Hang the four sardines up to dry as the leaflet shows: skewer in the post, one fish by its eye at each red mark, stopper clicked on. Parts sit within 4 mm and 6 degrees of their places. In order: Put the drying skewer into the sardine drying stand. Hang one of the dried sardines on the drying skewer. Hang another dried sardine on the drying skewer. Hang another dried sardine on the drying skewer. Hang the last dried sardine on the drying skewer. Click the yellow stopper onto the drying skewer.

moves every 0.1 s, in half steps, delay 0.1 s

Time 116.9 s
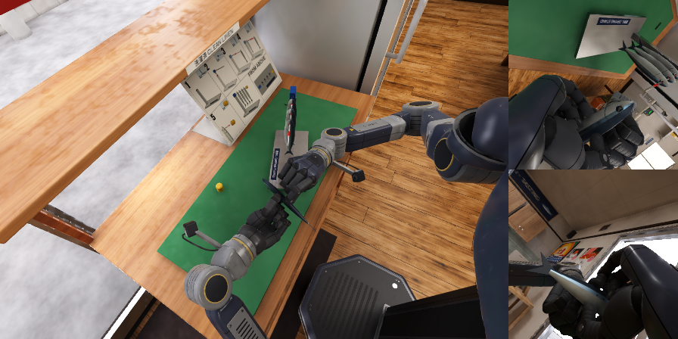C556 R505623309432535436490408461012t518527607i518565608m507545563r490542556l478542551e610641382 L503621314568466565490408463012t517472607i517432608m506456574r490460566l479461560e499664221

Lt500495497i501507497
Lm500500497r500500497l501500497
Lt500493497m500500497r500500497l501500497
Li501507498m500500497r500500497
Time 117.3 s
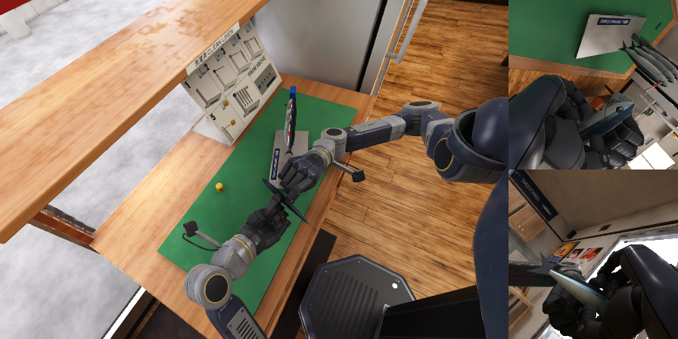C556 R505623309432535435490408461012t518527607i518565608m507545563r490542556l478542551e609641382 L504621314568466565490408463012t517473607i517434608m506456571r490460563l479461557e499664221

Rt499504498i501495498m500500499r500501500 Lm500500497r500500497l500500498
Rt499501499i500498499 Lm500500497r500500497l500500498
Rt500499500i500501500m500500501r500499500
Rt500498500i500502500m500500501r500499500 Lm500500497r500499497l500499498
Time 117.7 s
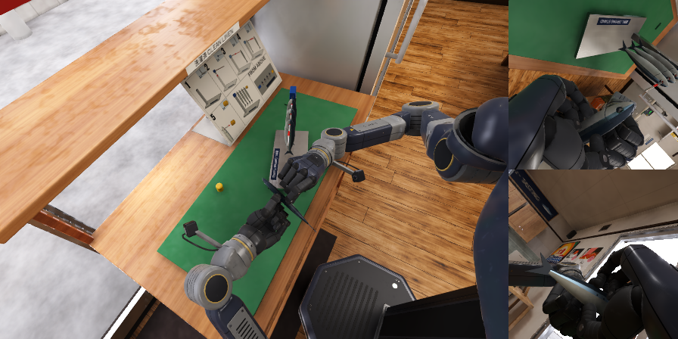C556 R505623309432535435490408461012t518528607i517565608m507545563r490542556l478542551e609641382 L503621314568466565490408463012t517473607i517434608m506456567r490460560l479461554e499664221

Rt500496501i500504500
Rt499495500i499505500
Rt499495500i499506500m500499504r500499502l501498502 Lt501494498i501507497m500499498r499499499l500499499
Rt499497499m500499507r500499506l501498505
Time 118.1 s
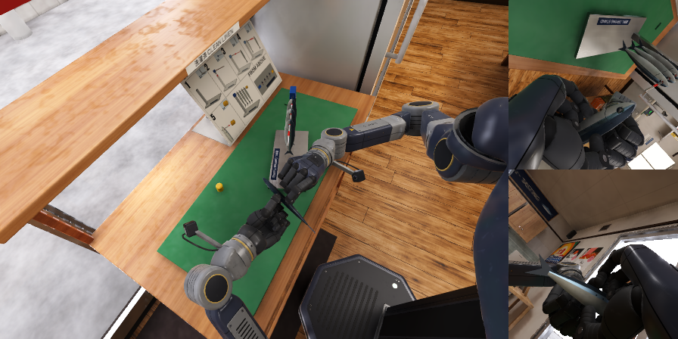C556 R505623309432535436490408461018t518524607i517569608m507545564r490541556l478542551e610641382 L503621314568466565490408463012t517472606i517434608m507456565r490459557l479460552e499664221

Rm500499507r500499505l501498505
Rm500500506l500499503 Lr500498499l500499499
Rr500500502l500500502
Rm499500503r500500502l500500502
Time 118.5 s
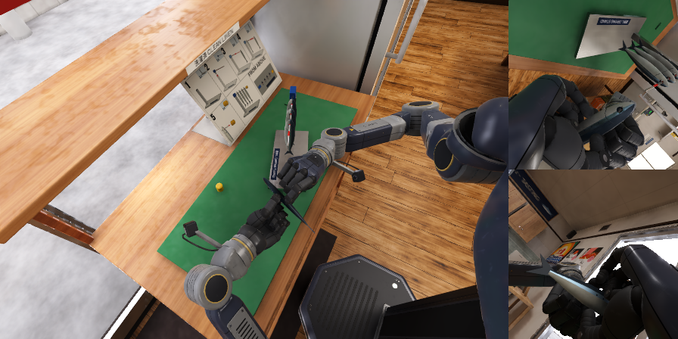C556 R505623309432535435490408461022t517521606i516573608m507543571r490540561l479539556e610641382 L503621314568466565490408463013t517472607i517434608m507455563r490458557l478459552e499664221

Rr500500502 L501498497
Rr500500502l500500502
R503498498r500500502
R506496503r500500502l501500502 L498502497
R511494507 L494502494499498503500
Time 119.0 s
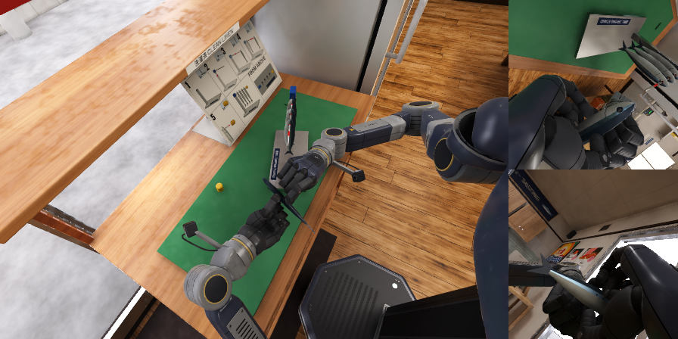C556 R505623309432535435490408461022t517521606i516573608m506543574r490540564l478539559e610641382 L503621314568466565490408463013t517472607i517434608m507455563r490457556l478458551e499664221

R516490516r500500501 L497502499498492508500
R521484525497504499500 L504502507498484513500
R517472538494512494500 L515502522496474521500
R509464548491518489500 L522500531496466530500
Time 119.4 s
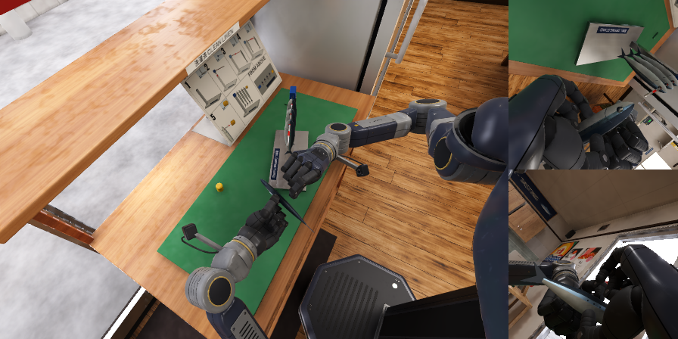C556 R508621312431534436489408462022t517521606i516573608m506543574r490540566l479539560e615639382 L502622315565470570497407463013t517472607i517434608m507455563r490457556l478458551e500665221

R494460554486528483500 L523500533497464534500
R482460557483534478500 L520502527498466536500
R474466554481536474500 L517504522498468536500
R468476548478538474500 L515506519498472536500
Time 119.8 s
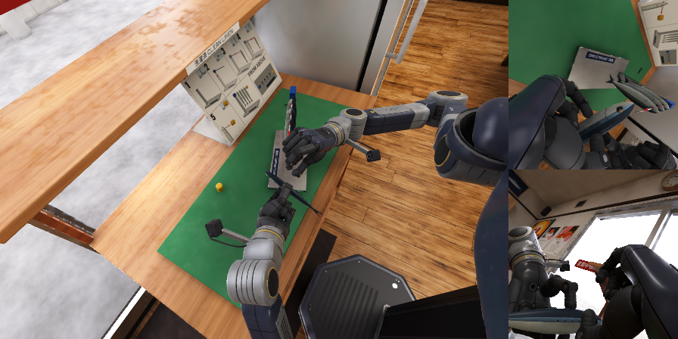C556 R507612325424538447471408475022t517521606i516573608m506543574r490540566l479539560e623632383 L507623322551487585529410469013t517472607i517434608m507455563r490457556l478458551e500665222

R463486540478538474500 L512508514499474538500e494496513
R459496533479536471500 L510510513500476537500
R454506529479534468500 L507510512500480537500
R451514523478534466500 L507510512500482537500
